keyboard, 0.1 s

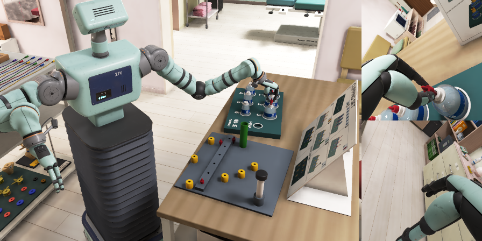R -404 693 792, 0 100 0, 59 0 -81, 81, tips 13 -10 103, 18 89 104, 3 90 105. L 401 810 1446, 8 100 0, -99 8 -7, 4, tips 13 -28 104, 13 -49 105, 6 -38 53. Base. Camera 925, -2 53 85, 100 3 0

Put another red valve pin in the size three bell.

L> f3 x4
